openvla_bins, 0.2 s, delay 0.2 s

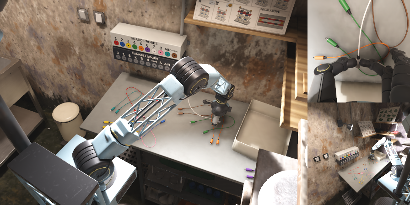R 389 113 1546, 3 67 74, 44 -68 59, 4, tips 0 -16 157, 30 98 175, 0 11 160, -30 98 175. Base. Camera 1239, -2 -70 -72

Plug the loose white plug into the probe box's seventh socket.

128 128 128 128 128 128 0 128 128 128 128 128 128 128 128 128 128 128 128 128 128 128
